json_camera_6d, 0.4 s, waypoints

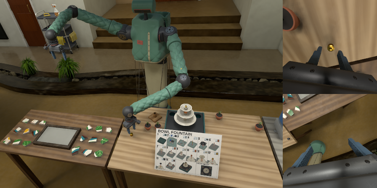R -707 -313 1675, 9 78 62, -92 -16 34, 110. L -80 298 1582, 10 78 61, -67 51 -54, 49. Base. Camera 1263, -9 -78 -62
{"right": {"position": [-0.707, -0.313, 1.675], "rotation": [-0.369, 0.601, -0.709, -0.925, -0.163, 0.344], "gripper": 0.110}, "left": {"position": [-0.080, 0.298, 1.582], "rotation": [0.733, 0.361, -0.576, -0.673, 0.506, -0.539], "gripper": 0.049}, "base": [0.000, 0.000, 0.000]}

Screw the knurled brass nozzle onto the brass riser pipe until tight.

{"right": {"position": [-0.706, -0.314, 1.675], "rotation": [-0.369, 0.600, -0.710, -0.925, -0.163, 0.343], "gripper": 0.110}, "left": {"position": [-0.087, 0.305, 1.587], "rotation": [0.734, 0.359, -0.577, -0.673, 0.501, -0.544], "gripper": 0.049}, "base": [0.000, 0.000, -0.001]}
